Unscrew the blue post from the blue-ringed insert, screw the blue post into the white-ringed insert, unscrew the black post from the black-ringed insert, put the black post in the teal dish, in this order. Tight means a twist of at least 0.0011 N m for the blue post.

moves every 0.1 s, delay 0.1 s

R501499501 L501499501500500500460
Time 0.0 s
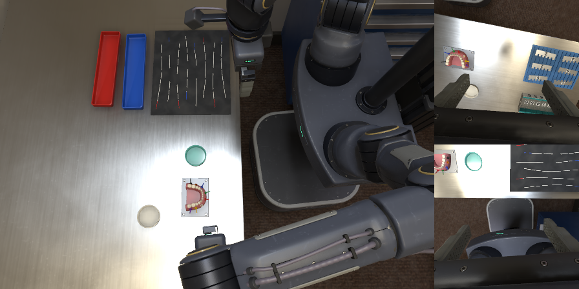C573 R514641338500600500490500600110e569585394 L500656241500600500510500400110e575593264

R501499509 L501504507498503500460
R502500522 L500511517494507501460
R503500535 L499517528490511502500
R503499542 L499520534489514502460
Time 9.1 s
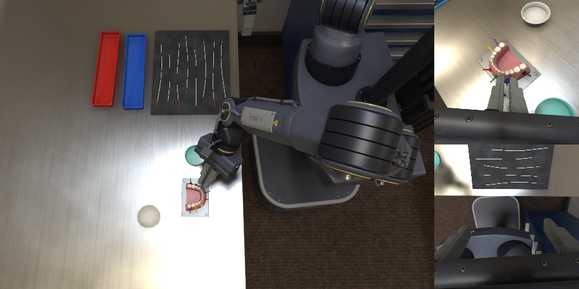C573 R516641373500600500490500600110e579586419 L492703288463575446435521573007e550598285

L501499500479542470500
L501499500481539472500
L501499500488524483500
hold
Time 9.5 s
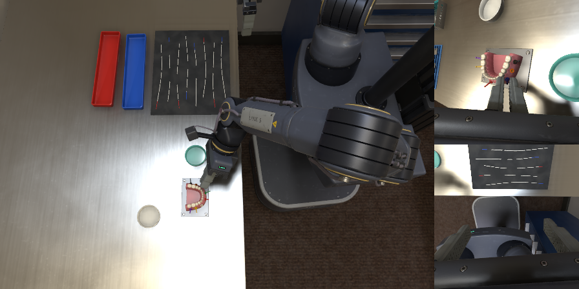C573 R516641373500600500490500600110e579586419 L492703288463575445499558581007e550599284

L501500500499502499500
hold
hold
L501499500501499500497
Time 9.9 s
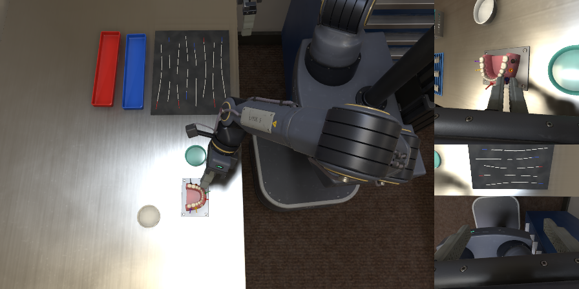C573 R516641373500600500490500600110e579586419 L492703288463575445503560580007e549599284

hold
L500499500500500501500
hold
L501499500500500500497
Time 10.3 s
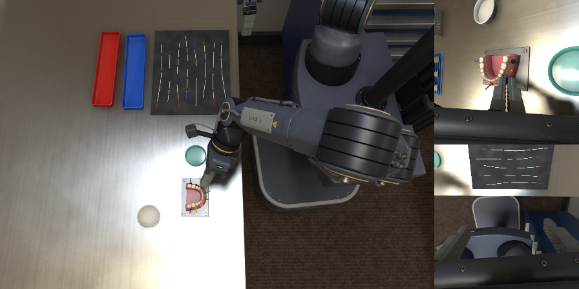C573 R516641373500600500490500600110e579586419 L492703288463575446503560580002e550599284

hold
L501499499501497502500
L501499500508483513500
L501499500516468524500
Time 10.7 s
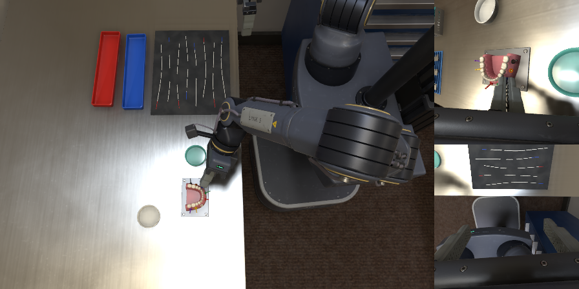C573 R516641373500600500490500600110e579586419 L492703288463575445498558581001e550599284

L501499500520460530500
L501499500520458530500
L501499500521457530500
L501499500521458531500e500500499
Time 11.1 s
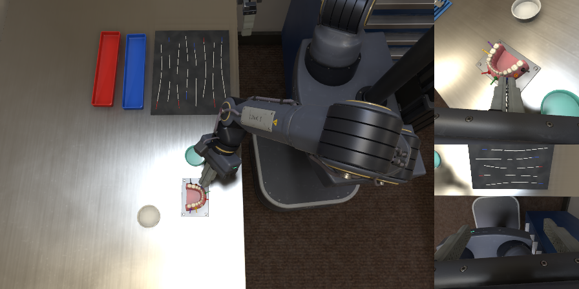C573 R516641373500600500490500600110e579586419 L492703288463575445433519572001e550599285

L501499500520459531500
L501499500521458531500
R501499500 L501499500521457531500
L501499500521458530500
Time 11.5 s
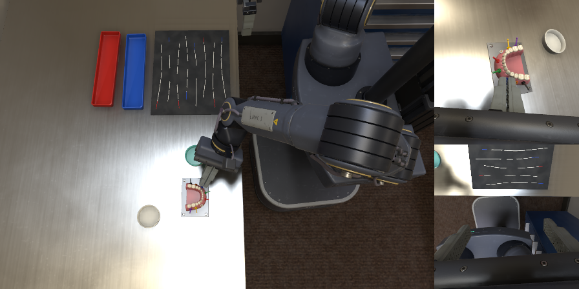C573 R516641373500600500490500600110e579586419 L492703288462575446408466517001e550598286

L501499500521459530500
L501499500520459530500
L501499500520458530500
L501499500520458530500
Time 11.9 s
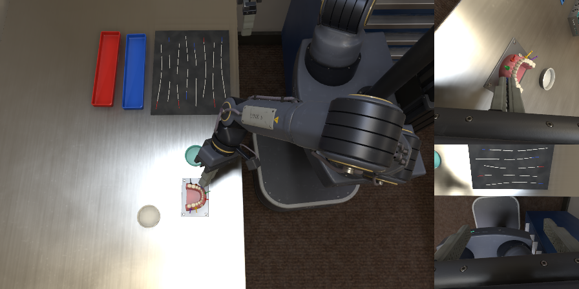C573 R516641373500600500490500600110e579586419 L492703288462575445441435452001e550598287

L501499500521458531500
L501499500521458531500
L501499500521459530500
L501499500521459530500
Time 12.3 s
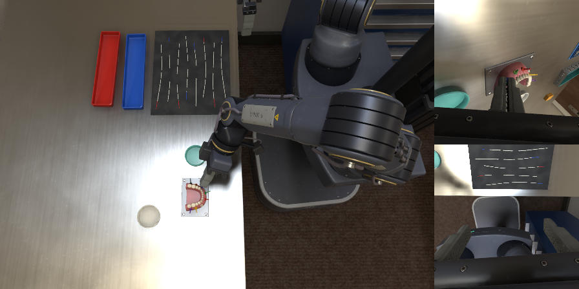C573 R516641373500600500490500600110e579586419 L492703288463575445513446417001e551597289

L501499500521458530500
L501499500521458531500
L501499500520459530500e499500501
L501499500519461529500
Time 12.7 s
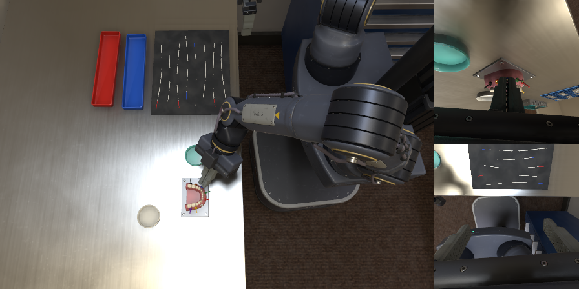C573 R516641373500600500490500600110e579586419 L492703288462575445576491435001e551597291

L501499500513475518500
L501499500505491506500
hold
hold
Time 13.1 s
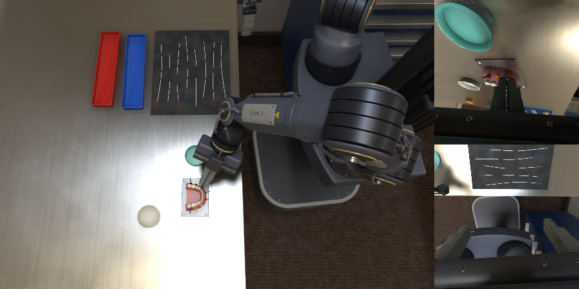C573 R516641373500600500490500600110e579586419 L492703288463575446591517462001e551597291

L501499500499500500510
L501499500499500500507
hold
hold
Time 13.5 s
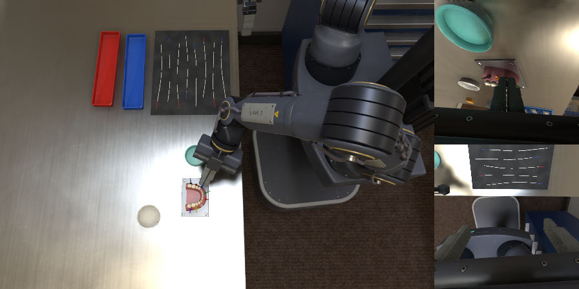C573 R516641373500600500490500600110e579586419 L492703288463575445591517462005e551597291

hold
hold
L501500500496510494500
L501500500488526482500
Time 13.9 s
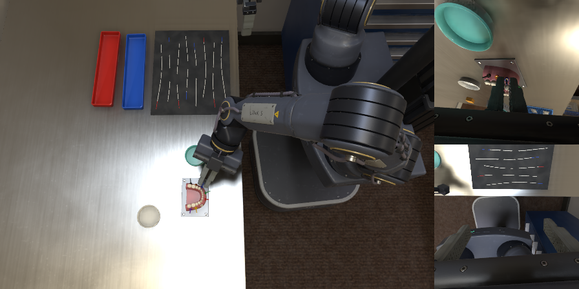C573 R516641373500600500490500600110e579586419 L492703288463575445590516460007e551597291

L501500499481537473500
L501499499479541470500
L501499500479542469500
L501499500480541470500
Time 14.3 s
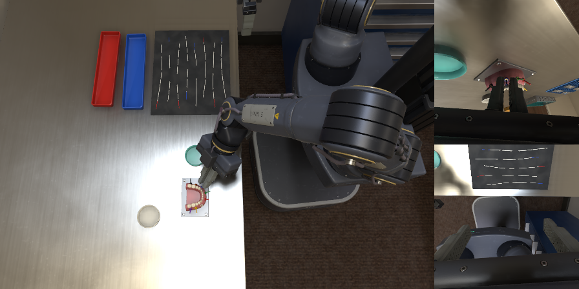C573 R516641373500600500490500600110e579586419 L492703288462575445554469421007e551597290

L500500500480542470500
L501500500479542469500
L501500500479541470500
L501499500479541470500
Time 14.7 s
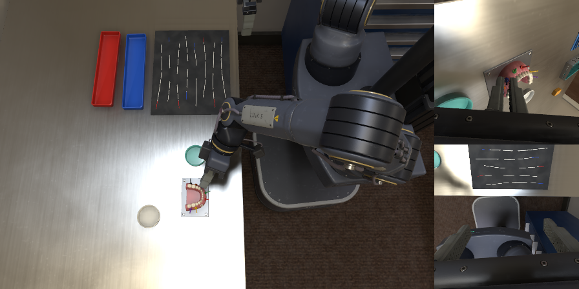C573 R516641373500600500490500600110e579586419 L492703288463575446481437425007e551597288

L501499500479542470500
L501499500480541470500
L501500499479541470500
L501500499479542470500
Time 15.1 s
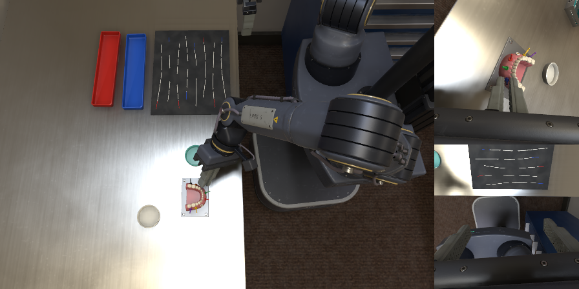C573 R516641373500600500490500600110e579586419 L492703288463575446420444477007e550598287

L501500500480542470500
L501499500480541470500
L501499500479541470500
L501500500479542470500
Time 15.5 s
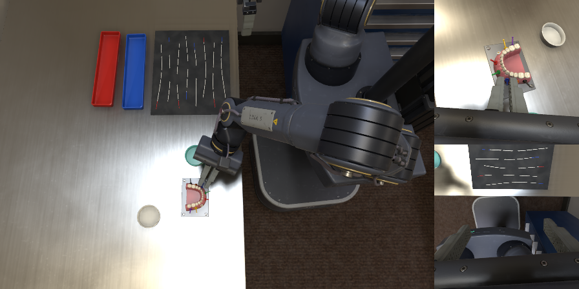C573 R516641373500600500490500600110e579586419 L492703288463575445411487543007e550598286

L500500500480542470500
L501499500480541470500e498503494
L501499500479542470500
L501499500479542470500
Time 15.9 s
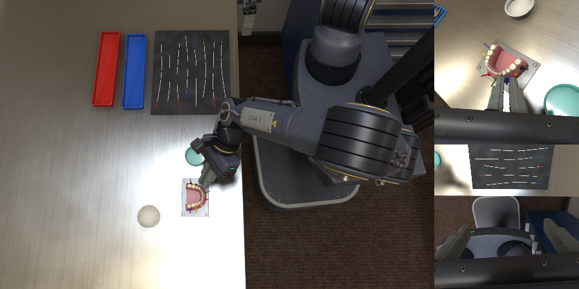C573 R516641373500600500490500600110e579586419 L492703288463575445458539582007e549599285

L501499500484533477500
L501499500492516488500
hold
L500500500
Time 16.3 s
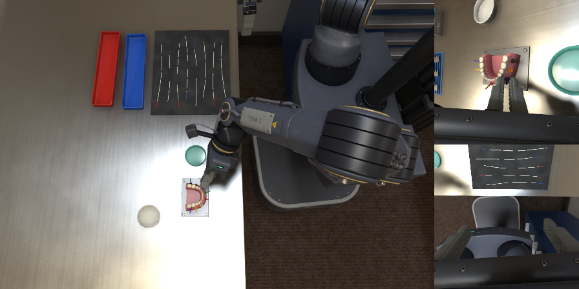C573 R516641373500600500490500600110e579586419 L492703288463575445503560580007e549599284

hold
L501499499500500501497
hold
L501499500500500500500
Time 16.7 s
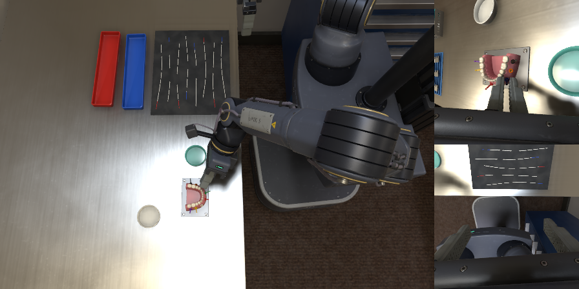C573 R516641373500600500490500600110e579586419 L492703288463575445503560580007e549599284

hold
L501500500500500500497
hold
L501499500505491507500
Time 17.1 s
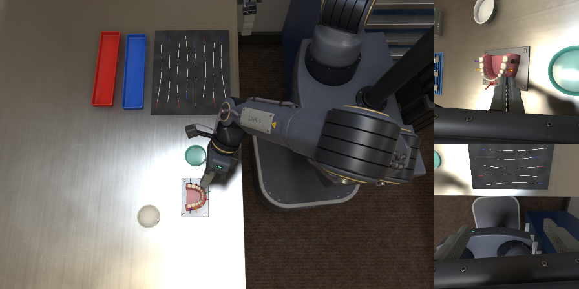C573 R516641373500600500490500600110e579586419 L492703288463575445503560580001e549599284

L501499500513474519500
L501499500519462527500
L501499500520459530500
L501499500520458531500
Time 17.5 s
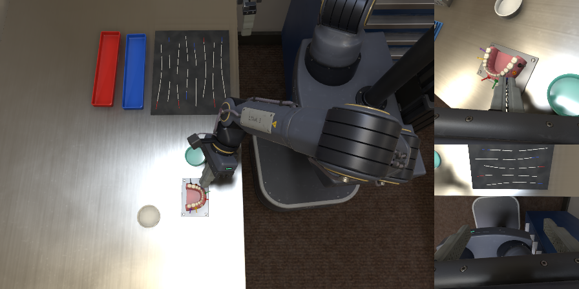C573 R516641373500600500490500600110e579586419 L492704288463575446455537582001e549599284

L501499500520459530500
L501499500521458530500
L501499499521458530500
L501499499520459530500
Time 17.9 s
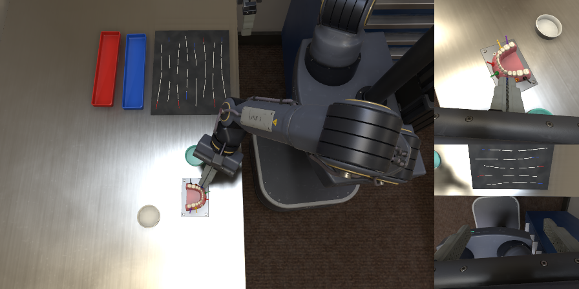C573 R516641373500600500490500600110e579586419 L492704288463575446410485541001e550598286

L501499499520458530500
L501499499520458530500
L501499499520458530500
L501499499521458531500e500501500
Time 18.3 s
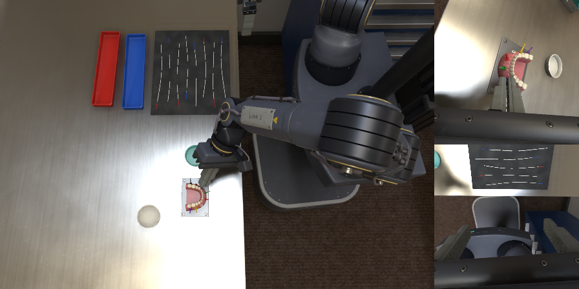C573 R516641373500600500490500600110e579586419 L492703288463575446422443474002e550598287

L501499499521459530500
L501500499521458530500
L501500499520457530500
L501500500520458530500
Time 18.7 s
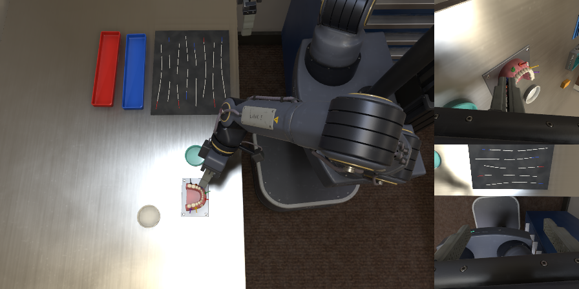C573 R516641373500600500490500600110e579586419 L492703288463575446485437424002e551598288

L501500500520459530500
L501500500521459530500
L501500500521459531500
L501500500521459530500
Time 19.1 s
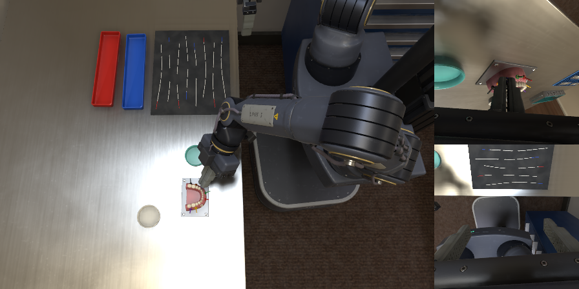C573 R516641373500600500490500600110e579586419 L492703288463575445557472423002e551597290

L501500500521458530500
L501499500517467524500
L501499501508485512500
L501498501
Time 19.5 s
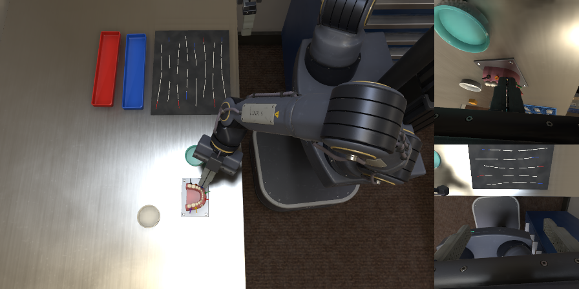C573 R516641373500600500490500600110e579586419 L492703288463575445590516460002e551597291

hold
L501498501500500500500
hold
hold
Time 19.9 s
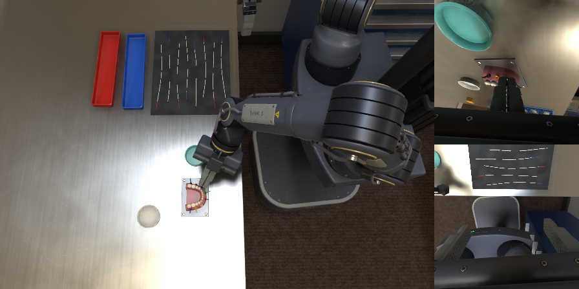C573 R516641373500600500490500600110e579586419 L492703288463575445591517461002e551597291

L501499500
hold
hold
hold
L501499500500500500510
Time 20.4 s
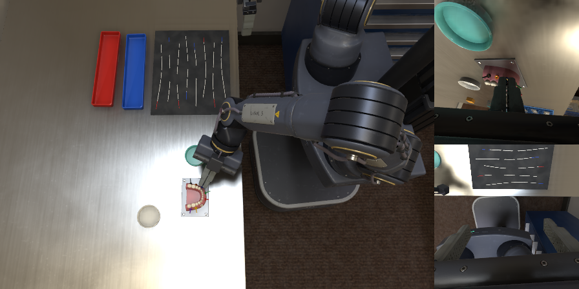C573 R516641373500600500490500600110e579586419 L492703288462575445591517461001e551597291

L501499500500500500507
hold
hold
L501499500497506495500
L501499500489522484500
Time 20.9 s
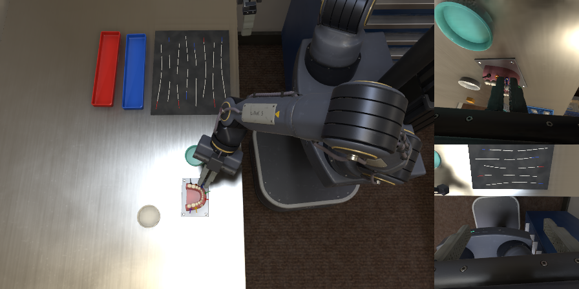C573 R516641373500600500490500600110e579586419 L492703288463575445591517461007e551597291

L501499500483535475500
L501500500480541470500
L501500500479542470500
L501500500479542470500
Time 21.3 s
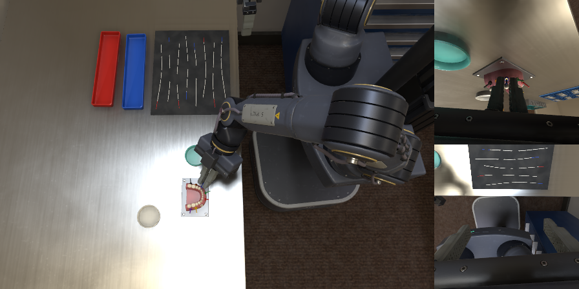C573 R516641373500600500490500600110e579586419 L492703288463575446564479426007e551597290

L501499500479542470500
L500499500479541470500
L501500500479542469500
L501500500479541470500
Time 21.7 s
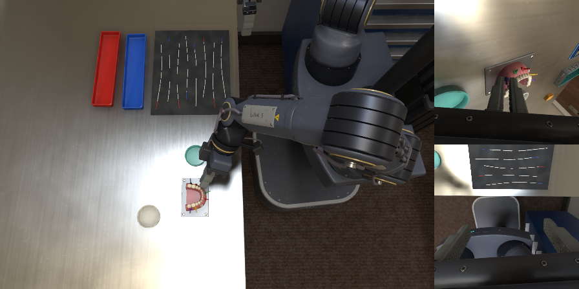C573 R516641373500600500490500600110e579586419 L492703288462575446494439421007e551597289

L501499500479542470500
L501500500479542470500
L501500499479542470500
L501500500479542469500
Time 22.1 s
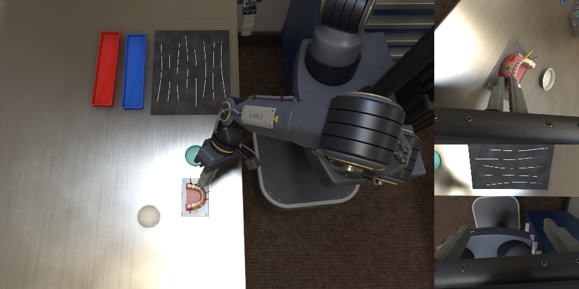C573 R516641373500600500490500600110e579586419 L492703288462575446429439466007e550598288

L501499500479541470500
L501499500479541470500
L501500500480541470500
L500500500480541470500
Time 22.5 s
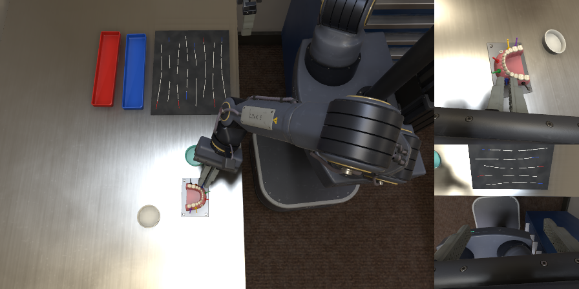C573 R516641373500600500490500600110e579586419 L492703288463575445408479533007e550598287

L500499500479542470500
L501499500479542470500
L501500500479542470500
L501500499479542470500e498503494
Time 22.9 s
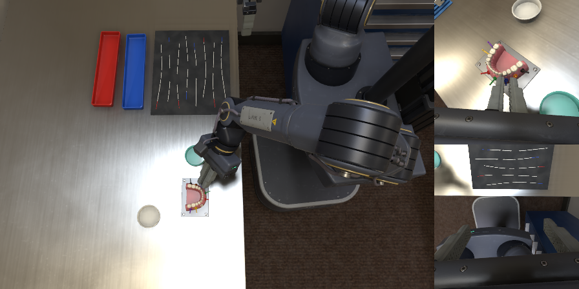C573 R516641373500600500490500600110e579586419 L492704288463575445446531579007e550599286

L501499499482536474500
L501499500490520485500
hold
hold
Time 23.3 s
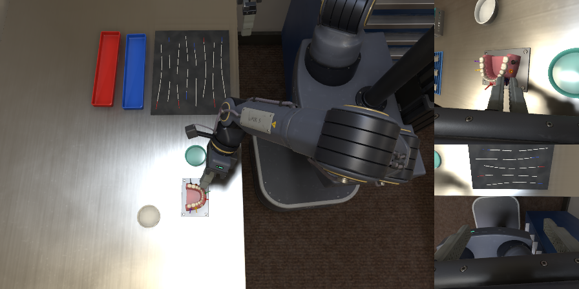C573 R516641373500600500490500600110e579586419 L492704288463575445502560580007e549599284

hold
L501499499500500500497
hold
hold
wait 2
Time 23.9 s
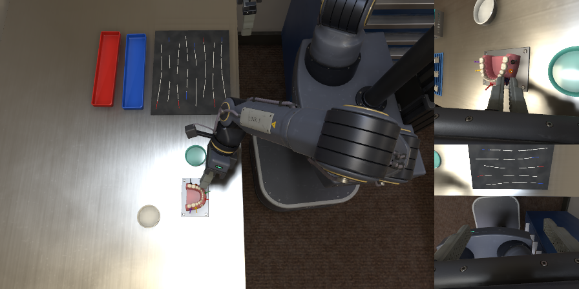C573 R516641373500600500490500600110e579586419 L492704288463575445503560580005e549599284

L501500500500500500497
hold
hold
L501499500504493505500
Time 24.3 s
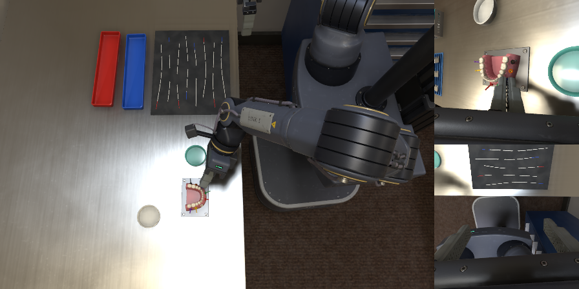C573 R516641373500600500490500600110e579586419 L492704288463575445503560580001e549599284

L501499500511478517500
L501499500518464526500
L501499500520459530500
L500499500520459530500
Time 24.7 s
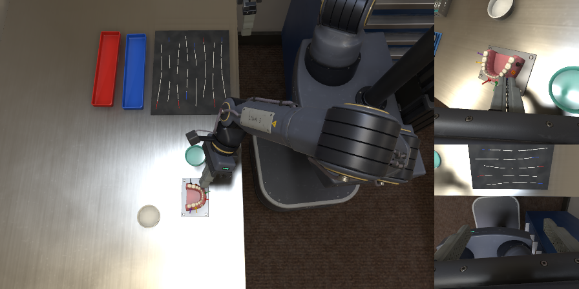C573 R516641373500600500490500600110e579586419 L492704288463575445467544583001e549599285

L500499500521458531500
L500499500521458531500
L501499500520459530500
L501499500521458531500
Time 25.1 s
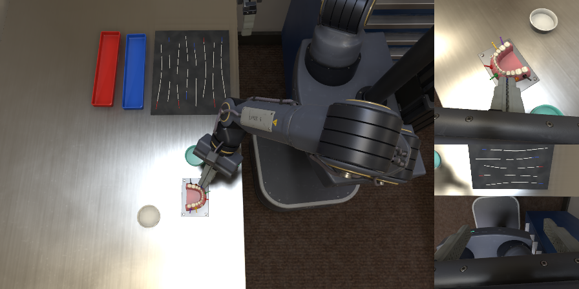C573 R516641373500600500490500600110e579586419 L492704288463575446414495552001e550599286

L501499500521458531500
L501499500521458531500
L501499500521459530500
L501499500521458530500
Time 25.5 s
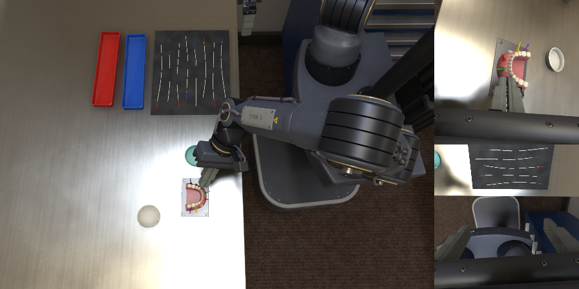C573 R516641373500600500490500600110e579586419 L492704288462575446416448486001e550598287

L501499500520459530500
L500499500520458530500e499500501
L500499500521458531500
L500499500521458531500
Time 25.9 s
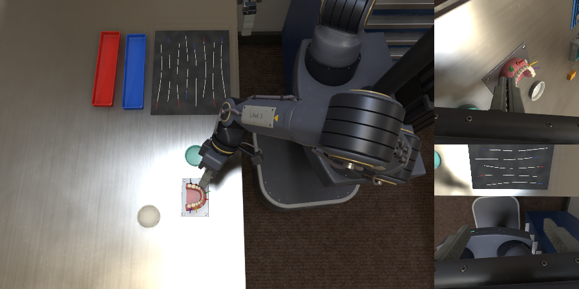C573 R516641373500600500490500600110e579586419 L492704288463575445471435430001e551598289

L500499500521459530500
L501499500521459530500
L501499500521459531500
L501499500521458531500
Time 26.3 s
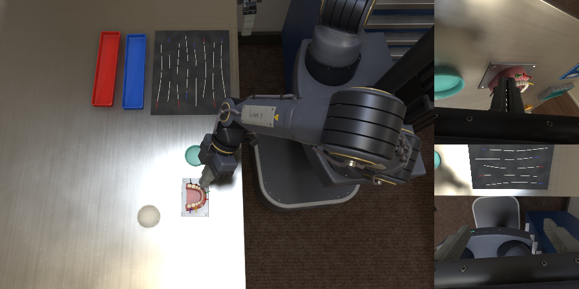C573 R516641373500600500490500600110e579586419 L492704288463575446544463418001e551597290

L501499500521458531500
L501498500517464526500
L501497501510480515500
hold
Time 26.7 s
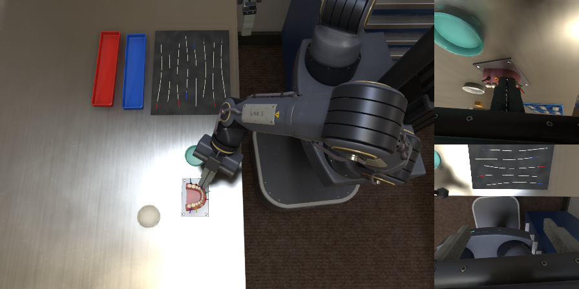C573 R516641373500600500490500600110e579586419 L492703288463575445589512456001e551597292

hold
hold
L501499500500500500500
hold
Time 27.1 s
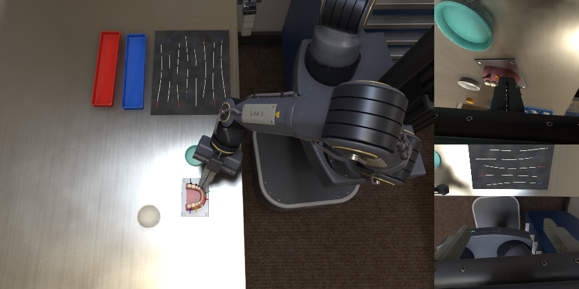C573 R516641373500600500490500600110e579586419 L492703288462575446591517461001e552597292

hold
hold
L501499500500500500510
L501499500500500500507
hold
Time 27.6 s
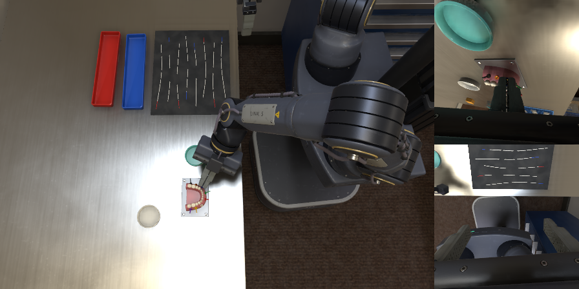C573 R516641373500600500490500600110e579586419 L492703288463575446591517462001e552597292

hold
hold
hold
L501499500498504497500
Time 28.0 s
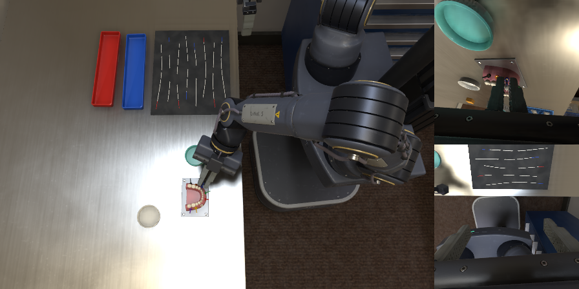C573 R516641373500600500490500600110e579586419 L492703288463575446591517462007e552597291

L501499501490519487500
L501498501483534476500
L502498500479541470500
L501499500479541470500
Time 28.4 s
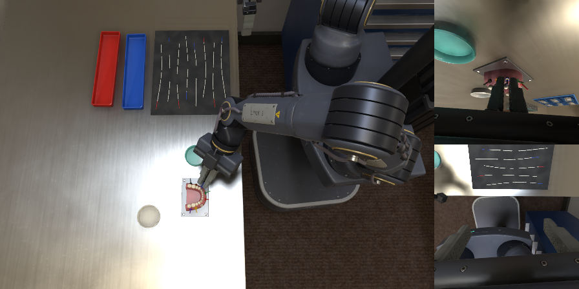C573 R516641373500600500490500600110e579586419 L492703288462575446573487433007e552597291

L501500500480541470500
L501500500479542469500
L501499500479541470500
L501499500479542470500
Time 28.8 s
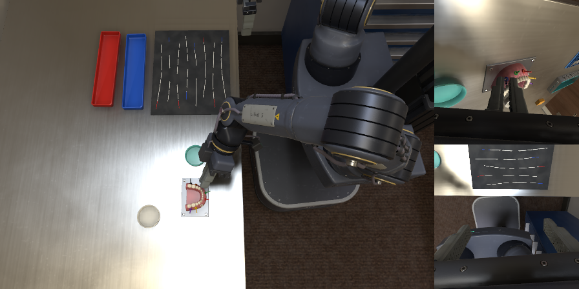C573 R516641373500600500490500600110e579586419 L492703288463575445508444418007e551597290

L501499500479542470500
L501500500479542470500
L501500500479541470500
L501500499479542469500
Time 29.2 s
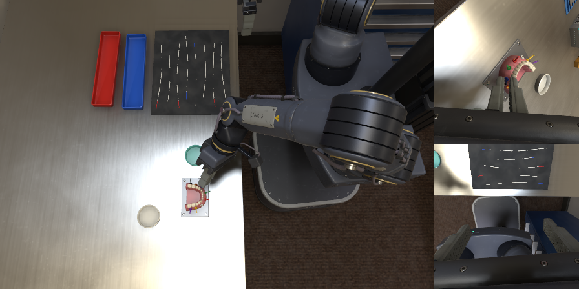C573 R516641373500600500490500600110e579586419 L492703288462575446437436455007e551597288

L501499499480541470500
L501499500479542469500
L501499500479542469500
L500500500479542470500
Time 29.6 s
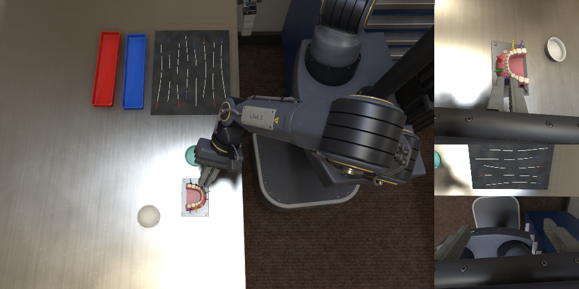C573 R516641373500600500490500600110e579586419 L492703288463575445407470521007e551598287

L501499500480542471500
L501499500479543470500
L501499500479541470500
L501500500479541470500
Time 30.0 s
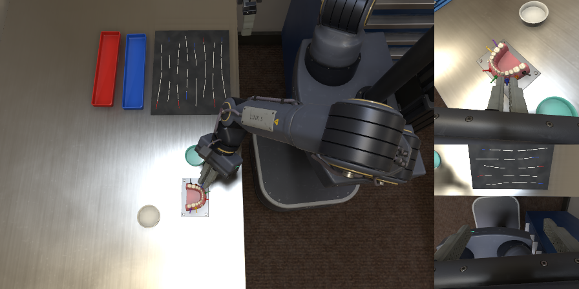C573 R516641373500600500490500600110e579586419 L492703288462575446436522574007e550598286

L501500500479542470500
L501500499481538472500
L501499500489523483500e498502495
L501499500
